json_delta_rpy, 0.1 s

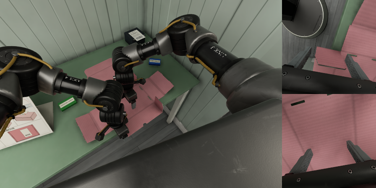R 479 -86 40, 0 0 -100, -96 -27 0, 90. L 331 2 46, 0 0 -100, 96 27 0, 90. Base. Head -20 58. Camera 115 -25 686, 50 -18 -85, -35 -94 0

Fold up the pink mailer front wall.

{"left": {"position": {"x": -0.3, "y": -0.1, "z": -1.5}}}
